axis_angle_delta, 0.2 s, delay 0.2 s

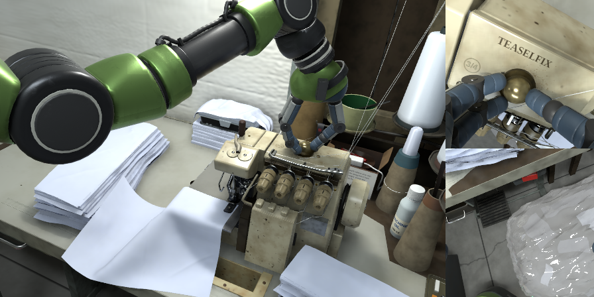R 607 -23 157, 41 40 -82, 52 -84 -15, 126, tips 0 -75 146, 12 74 147, -12 74 147. L 775 399 231, 0 0 -100, 91 -41 0, 15, tips 0 13 143, 12 -20 147, -12 -18 147. Camera 433 -81 569, 30 79 -53, 94 -33 3

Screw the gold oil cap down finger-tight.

right position: 0.1 0.1 0.0; rotation: -0.51 0.84 0.18 0.1
left position: -0.2 0.3 -1.3; rotation: 0.00 0.04 -1.00 4.1; gripper: 0.0; thumb: 0.0 -2.0 -1.0; index: 0.0 2.1 -0.8; middle: 0.0 2.1 -0.9
